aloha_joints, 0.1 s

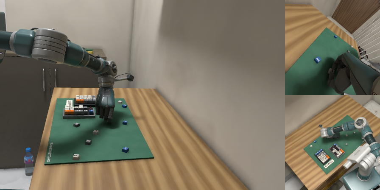R joints 91 15 -114 77 76 -99 149, 586 -91 10, 1 0 -100, 8 -100 0, 4, tips 18 32 107, 18 60 108, 6 44 71, -9 41 64, -21 39 57. Torso joints 650. Base. Camera 634 -1065 463, 8 95 -32, 99 -5 9
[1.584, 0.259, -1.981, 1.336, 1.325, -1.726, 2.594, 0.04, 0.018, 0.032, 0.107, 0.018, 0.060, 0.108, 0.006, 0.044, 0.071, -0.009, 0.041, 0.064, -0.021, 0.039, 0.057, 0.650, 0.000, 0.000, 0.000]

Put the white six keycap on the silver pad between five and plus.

[1.609, 0.275, -1.972, 1.378, 1.325, -1.737, 2.580, 0.00, 0.018, 0.036, 0.104, 0.019, 0.056, 0.106, 0.006, 0.044, 0.069, -0.010, 0.041, 0.061, -0.021, 0.039, 0.056, 0.650, 0.000, 0.000, 0.000]
